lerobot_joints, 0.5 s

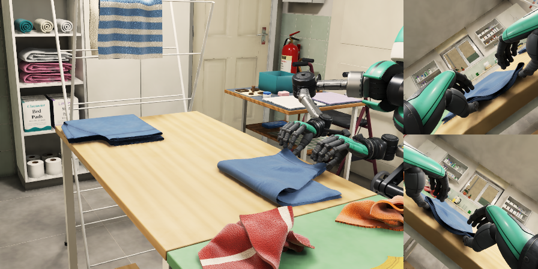R joints 102 58 -102 121 -22 -51 105, 643 -99 34, 76 21 -62, 59 18 79, 30, tips 14 24 124, 21 70 125, 4 70 125, -13 70 121, -28 72 109. L joints 73 41 -71 117 -21 -56 82, 649 30 37, 77 -19 -61, -59 14 -79, 30, tips 15 -24 124, 21 -69 125, 4 -70 125, -13 -70 122, -28 -72 109. Torso joints 105. Base. Camera 1565 903 478, -49 -82 -29, -86 50 3
{"right_j1.pos": 101.7, "right_j2.pos": 57.5, "right_j3.pos": -101.7, "right_j4.pos": 121.4, "right_j5.pos": -22.3, "right_j6.pos": -50.6, "right_j7.pos": 105.4, "right_grip.pos": 32, "right_thumb_x.pos": 14.4, "right_thumb_y.pos": 24.4, "right_thumb_z.pos": 124.3, "right_index_x.pos": 21.0, "right_index_y.pos": 69.6, "right_index_z.pos": 125.3, "right_middle_x.pos": 4.2, "right_middle_y.pos": 69.8, "right_middle_z.pos": 124.9, "right_ring_x.pos": -12.8, "right_ring_y.pos": 69.9, "right_ring_z.pos": 121.3, "right_little_x.pos": -27.7, "right_little_y.pos": 71.8, "right_little_z.pos": 109.5, "left_j1.pos": 72.9, "left_j2.pos": 41.2, "left_j3.pos": -70.6, "left_j4.pos": 116.7, "left_j5.pos": -21.2, "left_j6.pos": -56.2, "left_j7.pos": 82.1, "left_grip.pos": 32, "left_thumb_x.pos": 14.9, "left_thumb_y.pos": -24.1, "left_thumb_z.pos": 124.2, "left_index_x.pos": 20.7, "left_index_y.pos": -69.4, "left_index_z.pos": 125.0, "left_middle_x.pos": 4.1, "left_middle_y.pos": -69.6, "left_middle_z.pos": 124.9, "left_ring_x.pos": -12.8, "left_ring_y.pos": -70.1, "left_ring_z.pos": 121.8, "left_little_x.pos": -27.5, "left_little_y.pos": -72.0, "left_little_z.pos": 109.3, "t1.pos": 105.0, "forward.pos": 0.0, "left.pos": 0.0, "turn_left.pos": 0.0}

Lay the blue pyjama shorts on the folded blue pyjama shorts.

{"right_j1.pos": 103.9, "right_j2.pos": 60.2, "right_j3.pos": -103.6, "right_j4.pos": 127.8, "right_j5.pos": -21.2, "right_j6.pos": -53.9, "right_j7.pos": 104.1, "right_grip.pos": 32, "right_thumb_x.pos": 14.6, "right_thumb_y.pos": 24.5, "right_thumb_z.pos": 124.4, "right_index_x.pos": 20.9, "right_index_y.pos": 69.5, "right_index_z.pos": 125.3, "right_middle_x.pos": 4.3, "right_middle_y.pos": 69.9, "right_middle_z.pos": 124.8, "right_ring_x.pos": -12.8, "right_ring_y.pos": 69.2, "right_ring_z.pos": 121.3, "right_little_x.pos": -27.7, "right_little_y.pos": 72.2, "right_little_z.pos": 109.5, "left_j1.pos": 71.8, "left_j2.pos": 43.3, "left_j3.pos": -70.3, "left_j4.pos": 123.1, "left_j5.pos": -20.8, "left_j6.pos": -60.1, "left_j7.pos": 80.8, "left_grip.pos": 32, "left_thumb_x.pos": 15.0, "left_thumb_y.pos": -24.8, "left_thumb_z.pos": 124.2, "left_index_x.pos": 20.7, "left_index_y.pos": -69.1, "left_index_z.pos": 124.9, "left_middle_x.pos": 4.1, "left_middle_y.pos": -69.1, "left_middle_z.pos": 124.8, "left_ring_x.pos": -12.8, "left_ring_y.pos": -69.4, "left_ring_z.pos": 121.7, "left_little_x.pos": -27.5, "left_little_y.pos": -71.5, "left_little_z.pos": 109.3, "t1.pos": 104.2, "forward.pos": -0.1, "left.pos": 0.0, "turn_left.pos": 0.0}
